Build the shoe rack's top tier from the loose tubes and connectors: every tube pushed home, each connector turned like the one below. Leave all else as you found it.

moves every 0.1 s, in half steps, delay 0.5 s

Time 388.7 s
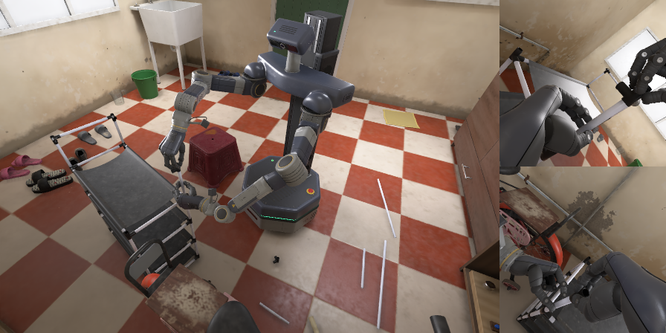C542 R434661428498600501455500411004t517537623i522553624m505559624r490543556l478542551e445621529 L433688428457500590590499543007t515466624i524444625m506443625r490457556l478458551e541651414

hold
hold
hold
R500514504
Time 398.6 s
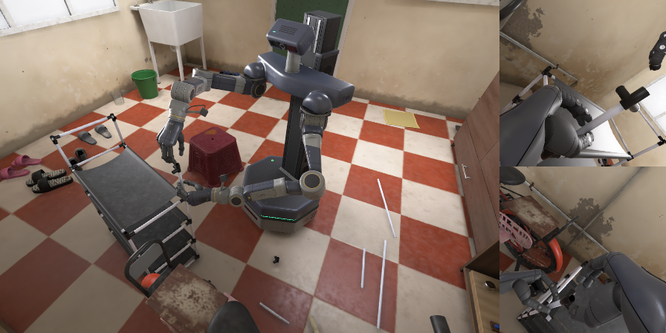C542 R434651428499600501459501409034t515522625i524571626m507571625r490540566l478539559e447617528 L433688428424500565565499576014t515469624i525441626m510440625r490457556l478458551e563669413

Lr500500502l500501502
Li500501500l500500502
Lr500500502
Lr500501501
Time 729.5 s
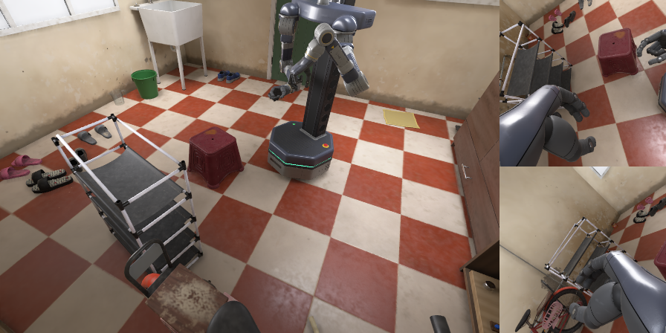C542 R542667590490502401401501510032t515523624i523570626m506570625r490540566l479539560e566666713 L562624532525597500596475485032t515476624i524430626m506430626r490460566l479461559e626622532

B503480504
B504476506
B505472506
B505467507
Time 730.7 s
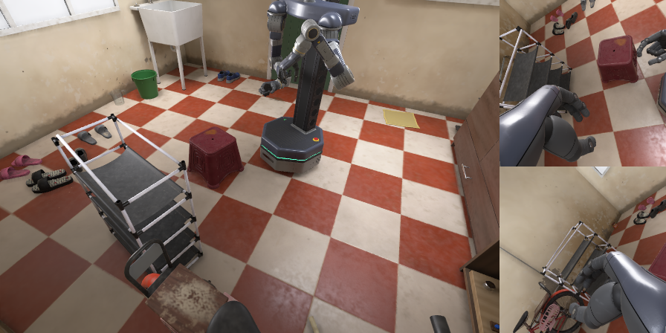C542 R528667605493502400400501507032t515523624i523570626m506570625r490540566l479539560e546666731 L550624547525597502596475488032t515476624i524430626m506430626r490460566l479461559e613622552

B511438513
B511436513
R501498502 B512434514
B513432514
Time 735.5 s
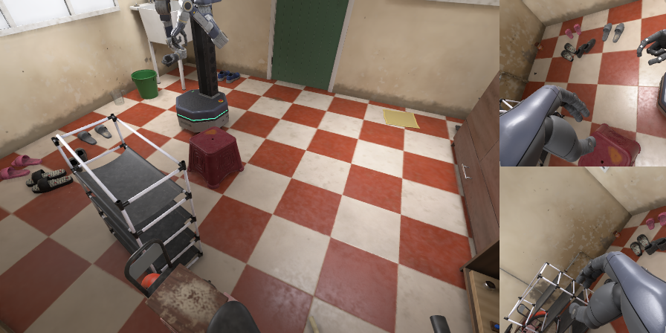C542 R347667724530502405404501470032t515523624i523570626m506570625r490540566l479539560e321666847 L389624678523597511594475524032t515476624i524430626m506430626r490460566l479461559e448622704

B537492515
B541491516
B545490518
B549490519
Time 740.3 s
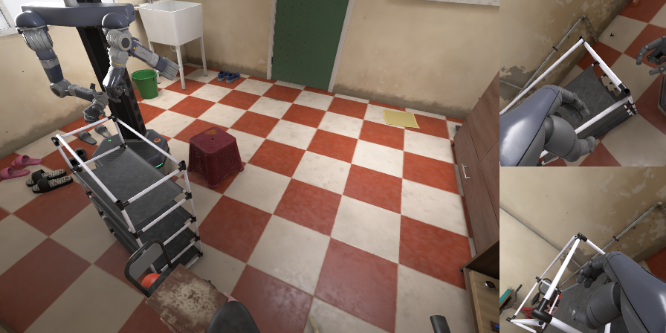C542 R308670527578502438438501422035t515522624i523571625m506572625r490540566l479539560e213669607 L355634510514597522564474572032t515476624i524430626m506430626r490460566l479461559e395622570

R530500483 L486544502e493526514
R528500479 L493534505
R525500478 L498528505
R525500478 L501526506
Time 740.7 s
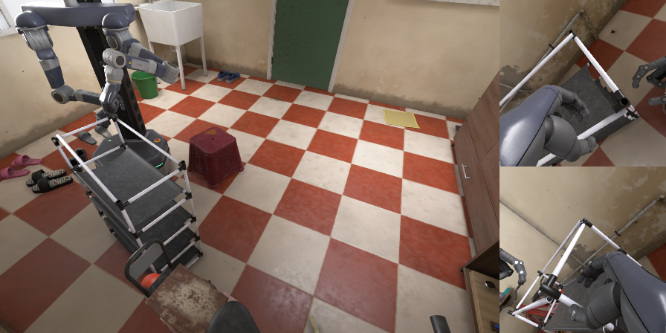C542 R321675526577502437437501423035t515522624i523572625m506572625r490540566l479539560e223671591 L346651508515597520563474574032t515476624i524430626m506430626r490460566l479461559e394628573

R525498478 L503524507
R524498481 L503522507
R515498489 L502514504
hold
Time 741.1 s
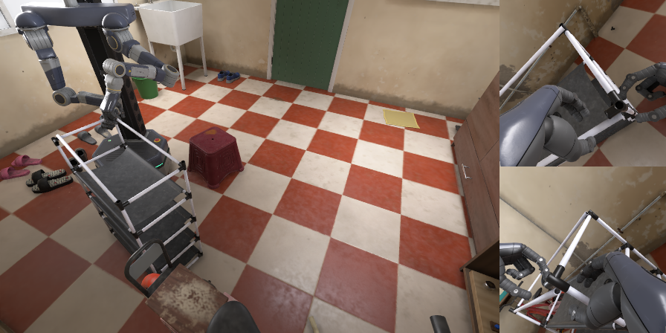C542 R327675523578502437437501422035t515522624i523572625m506572625r490540566l479539560e230670583 L343659508517597519562475574032t515476624i524430626m506430626r490460566l479461559e392633575

hold
hold
hold
L499498503
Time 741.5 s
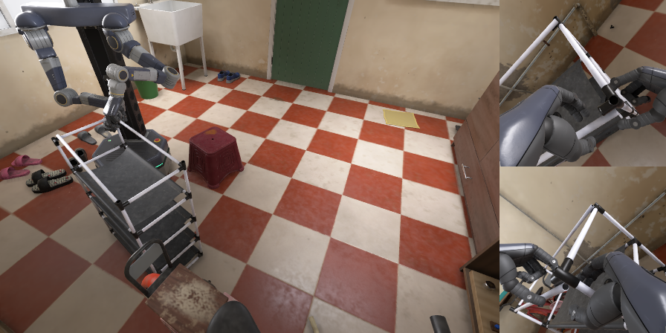C542 R333675518578502437437501422035t515522624i523572625m506572625r490540566l479539560e236668578 L344665510516597519562475574032t515476624i524430626m506430626r490460566l479461559e391637579

R499500503 L502498504
hold
R501500502
hold
hold
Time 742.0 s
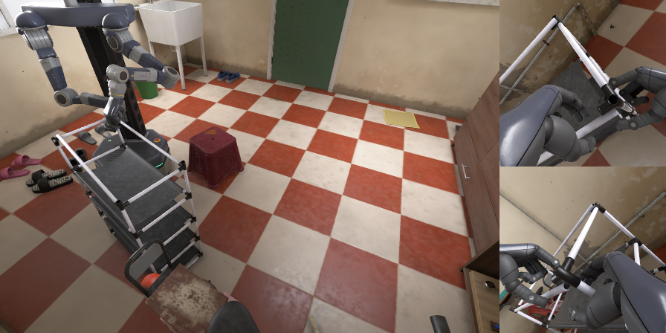C542 R334675517578502437437501422035t515522624i523572625m506572625r490540566l479539560e237668578 L344666510516597519562475574032t515476624i524430626m506430626r490460566l479461559e390637579

R497498503t500504500i500496500m500497500 Lt500495500i500505500m500505500
Rt500505500i500495500m500496500 L496500502t500494500i500506500
Ri500495500m500496500 Li500506500m500506500
Rt500504500i500495500m500496500 Lt500495500i500506500m500506500
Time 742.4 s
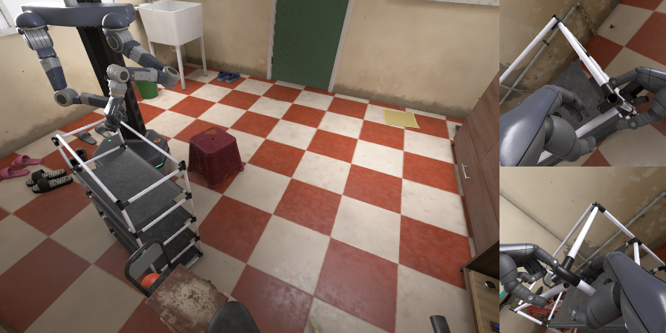C542 R334676517578502437437501422035t515522624i523572625m506572625r490540566l479539560e237668578 L344666510516597519562475574032t515476624i524430626m506430626r490460566l479461559e391637579

Rt500503500i500495500m500496500 Lt500496500i500506500m500506500
Rt500503500i500495500m500496500 Lt500496500i500506500m500506500
Rt500504500i500494500m500496500 Lt500496500i500506500m500506500
Rt500504500i500494500m500496500 Lt500495500
Rt500504500i500494500m500496500 Lt500495499i500503499m500503499
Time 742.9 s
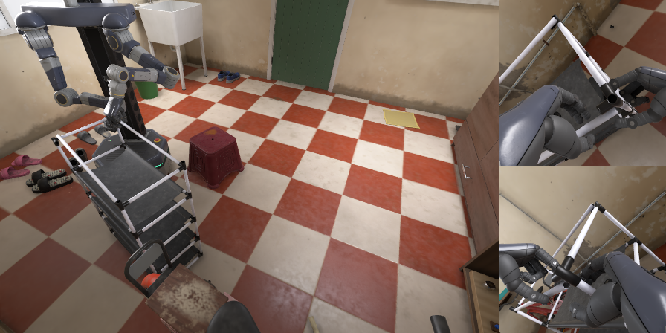C542 R334675518578502437437501422028t515525624i523568626m506569625r490540566l479539560e237668578 L344666510516597519562475574023t515472624i524434626m506434626r490460566l479461559e390637579

Rt500504500i500494499m500496500 Lt502483494i498508497m499507496r500500498l500500498
Rt500504500i500494499m500496500 Lt503475489i497512494m499511493r500500497
Rt500504500i500495500m500496500 Lt502479492i498510496m499509495l501500497
Rt499504500m500496500 Li498511496m499511495r500500497
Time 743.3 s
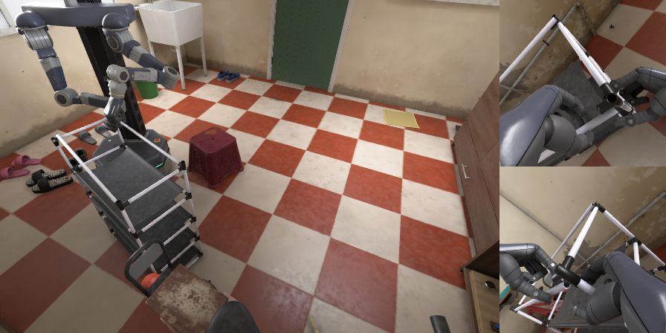C542 R334675518578502437437501422018t515529624i523561626m506564625r490540566l479539560e237668578 L344666510516597519562475574011t515467625i524442626m507442626r490460566l479461559e390637579

Rt499504500i500498500m500496500 Lt502478492i498512496m499512495r500500497l501499498
Rt500504500m500496500 Lt503477491l500500498
Rt500504500m500496500 Lt503478492m500511495r500500497l500500498
R496500502t500504500m500496500 Lt502480493i499511496m500510495l500500498
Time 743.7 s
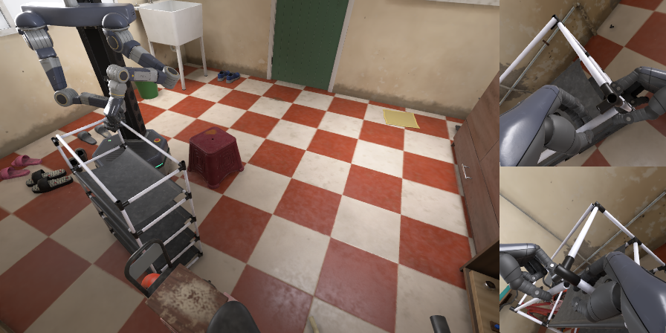C542 R334676518578502437437501422009t515533624i523555625m506560625r490540566l479539560e237668578 L344666510516597519562475574008t515466624i524443626m506443626r490460565l479461558e390637579

R492498506t500504498i499498499m500499499l500500499 Lt502481493i499510496r500499497l500499498
R488498512t502515494i498492497m500495497r500500498l500500498 Lt502482494i498509497m499509496l500499498
R489498511t504527485i496485493m499489492r500500497l500500497 L502498499t501483494i498508497m498508496r500499498l500499498
R491500508t505533481i495481491m499485491 L505498496t501484495
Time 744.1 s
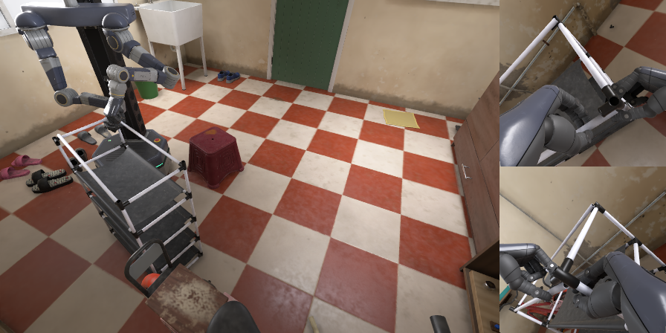C542 R334675518578502437437501422000t515539624i524551625m506554625r490540566l479539560e237668578 L344666510516597519562475574007t515465624i523443626m506443625r490460561l479460555e390637579

R492500506r500500497l501500497 L508498492t501485495m499507497r499499498l500499499
R490498507t505529483r500500497 L509500492i498508497l500499499
R491500508t504528484i494480490l501501498 L512500493r499499499
R489500509r500500497l500500498 L512500493
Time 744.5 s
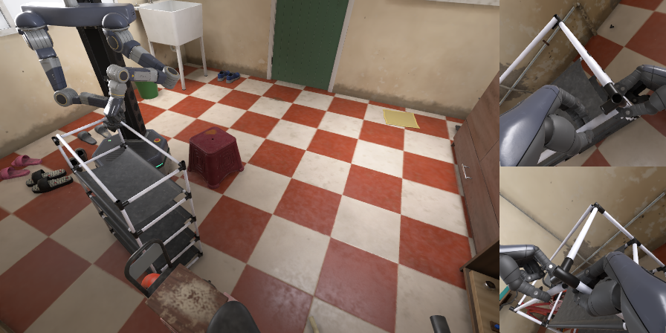C542 R333676518578502437437501422000t515541624i523551625m506552625r490540566l479539559e236669579 L344666510516597519562475574007t515466624i524444625m507444625r490460559l479460553e390637579

Rl500500498 L510500493t498484494r500498499
Rr500501497l500500498 Lt496483494i498509497m499508496
Rl500501498 Lt495482494
Rr499501498 L507500495497498499500m499509496
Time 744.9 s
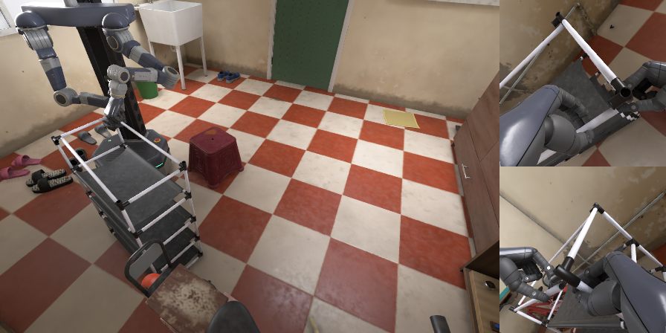C542 R332675520578502437437501422000t515546622i524551625m505545621r491540561l479539556e235669580 L345666509516597520563475574007t516466624i524444626m506443625r490459556l478458551e390637579

Rr499501499 Lt494482493i498510496
Ri494479489r499501499l500501499
Lt493483494
R491500508r500502499 L509500496
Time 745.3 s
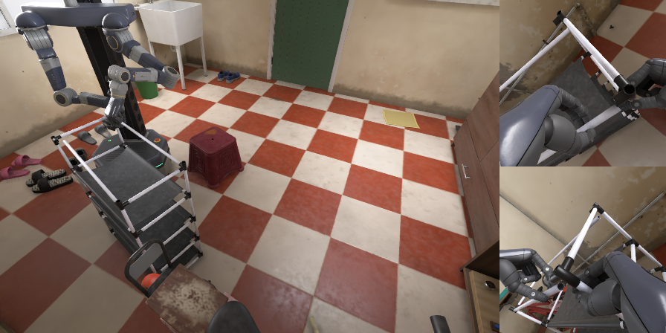C542 R331675520578502437437501422000t516546622i524551625m505545621r491540559l479540554e234669580 L346666508516597520563475573007t519465624i524443626m507443626r490457556l478458551e391637578

R489500509i494479489
R489500509 L510500493
R489500511 Lt492483494i498509497m500508496
L510500493
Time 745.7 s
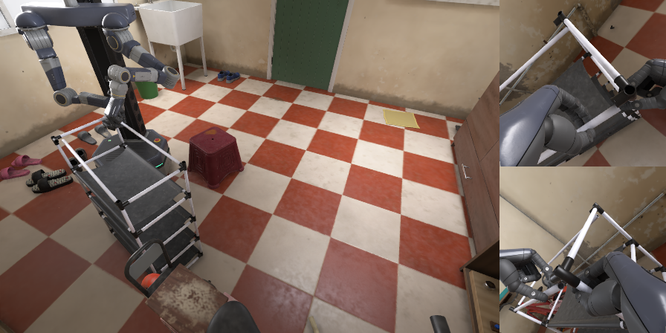C542 R331675520578502437437501422000t515546622i524551625m505545621r490541557l479541552e234669580 L346666508515597519563475574007t519465624i524443626m506443626r490457555l478458551e391637579

hold
R492498506498500501500 Lt503489496m499505498
Lt504493498i500502500m499504499
Lt504495498i500501500m499503499
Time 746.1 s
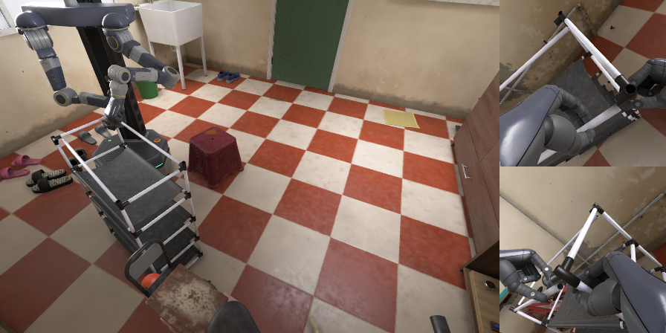C542 R331675520578502437437501422000t515546622i524550625m505545621r490543556l478541551e234669580 L346666508515597519563475574007t519466624i524444626m506444625r490457555l478458551e391637579

R499500503 Lt502496499i500501500
Rt504527485 Lt502498500i500501500m500502500
Lt501499500m500501500
Ri493479489 Lt500499500i500501500
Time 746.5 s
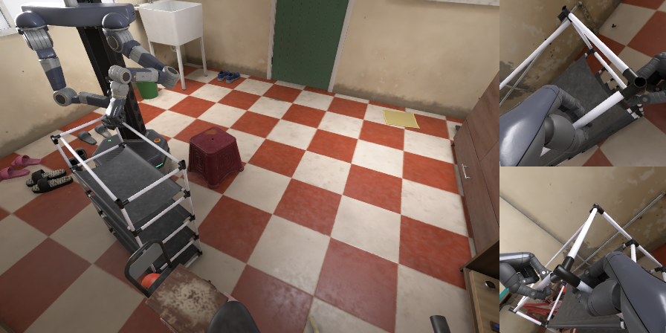C542 R330675521578502437437501422000t515546622i524550625m505545621r490543556l478541551e233670581 L347666507516597519562475574000t512457622i523449624m506448623r490457555l478458551e391637579

Lt500500499i500499499m500499499
L496498502t500502500i500498500m500497500
R498498501 Lt500503500i500496500m500496500
L498498501t500510501i500489501m500490501r500502502l500501502
Lt500511501i500489500m500490501r500501504l500501503
Lt501509501r500502507l501502506
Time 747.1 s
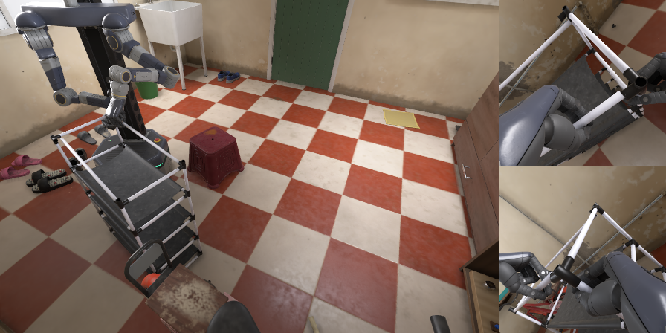C542 R330676521578502437437501422000t516546622i524550625m505545621r490543556l478541551e233670581 L347666507516597519562475574000t514458623i524448625m506448624r490457555l478458551e391637579

Li500496500m501496500r500501506l500501504
Ri493479489 Lt501502501r500501503
Lr500500502l500500502
L496496502r500500502
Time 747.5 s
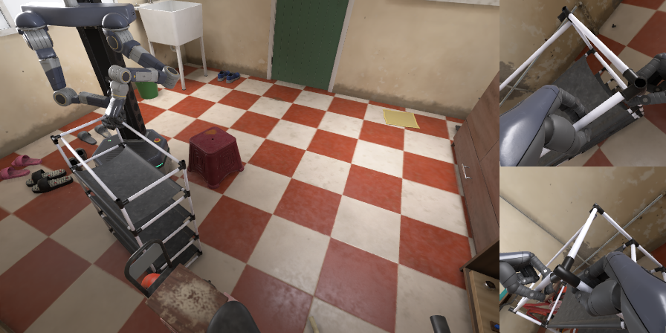C542 R330676521578502437437501422000t516546622i524550625m505544621r490543556l478541551e233670581 L347666507516597519562475574003t514462623i524444625m506443624r490457556l478458551e391637579

L493494503t500501500
Rt504526486i493478488 L489492505501500502500m500499501r500500502l501500501
L485488506503498501500l501500501
L483484507503498503500
L482484508503498503500r500501501l500501501
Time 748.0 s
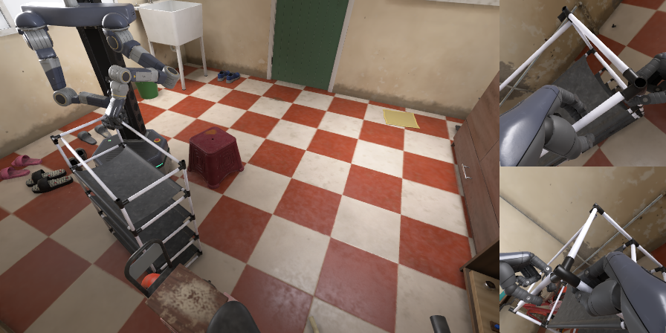C542 R330675521578502437437501422000t515546622i524550625m505544621r490543556l478541551e233670581 L347666507516597519562475574021t515471624i524435625m507435625r490459563l478460557e391637579

L481484510
L482484510501498502500
L489488505
L494496502
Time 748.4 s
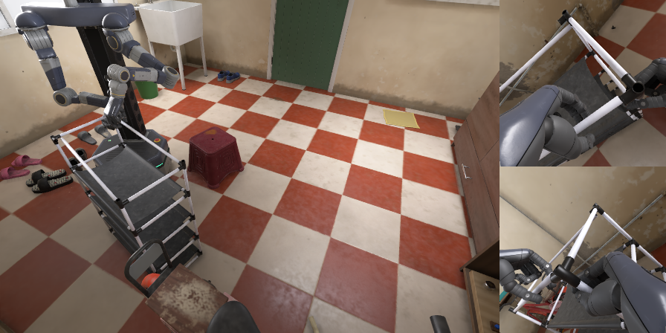C542 R330676521578502437437501422000t515546622i524550625m505544621r490543556l478541551e233670581 L345664508515597520562475574022t515472624i524435625m507434625r490459565l479460558e391636577

hold
hold
Lt500495500i500504500m500506499
hold
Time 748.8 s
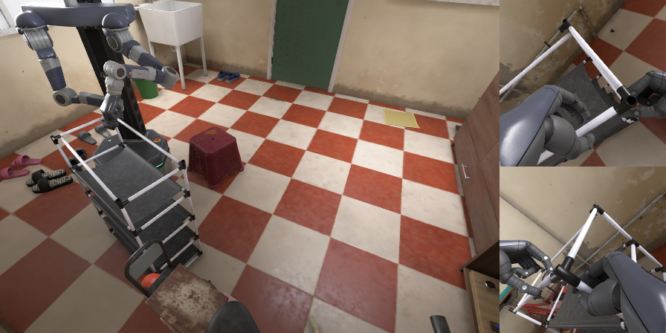C542 R330676521578502437437501422000t515546622i524550625m505544621r490543556l478541551e233670581 L341661509513597521562475575022t515472624i524435625m507434626r490460566l478461559e390636576

Ri493478488 Lm500506500
Lt500496500i500504500m500505500
Lt500501500i500504500m500504500
Li500504500m500504500
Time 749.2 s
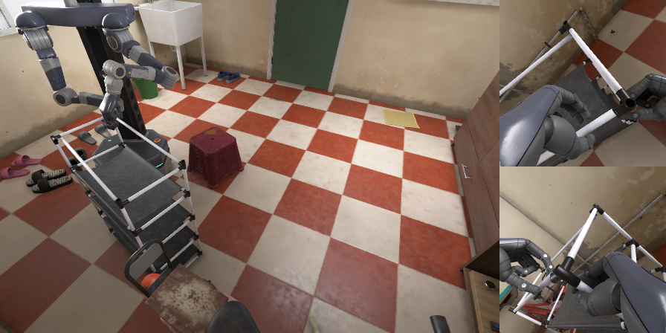C542 R330676521578502437437501422000t515546622i524550625m505544621r490543556l478541551e233670581 L341661509513597522561475575022t515472624i524435625m507434626r490460566l478461559e390636575

Lt500498499i500499500m500501500
Lt501483495i499505498m499506497r500499498l501500499
Lt503470488i498511495m499512493r500500497l501500497
Lt504466485i497515494m498516491
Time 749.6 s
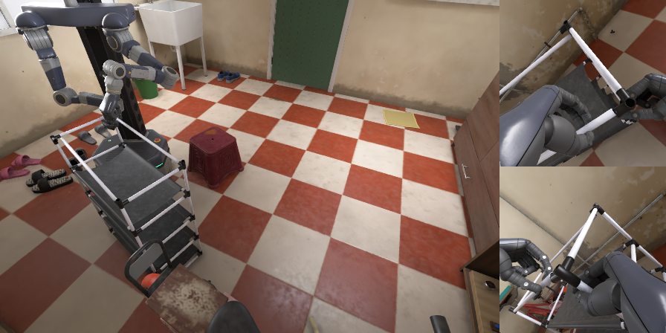C542 R330675521578502437437501422000t515546622i524550625m505544621r490543556l478541551e233670581 L341661509513597522561475575013t515468624i524439625m507441625r490460566l478461559e390636575

Lr500500497
Rt504525487 Lt504470486m499516491r500500497l501499497
hold
L501500502t504471487i498512495m505514493r500500497
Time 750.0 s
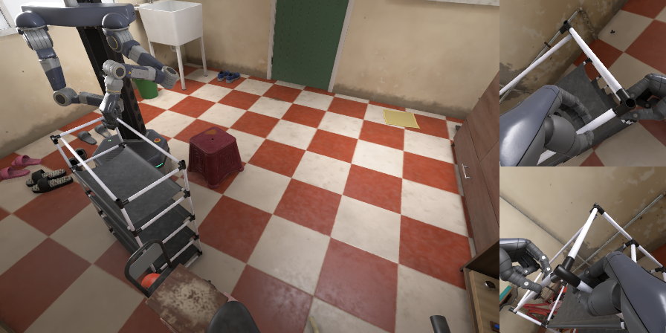C542 R330675521578502437437501422000t515546622i524550625m505544621r490543556l478541551e233670581 L341661509513597522561475575008t515466624i524443625m506443625r490460565l479461559e390636575

Ri493477487 Lt504473488i498511495r500500497l500500498
Lt503475489m504513493l500500498
Lt502477490i499510495m499512494r500499497
Lt501478491i499509496m498510495l500499499
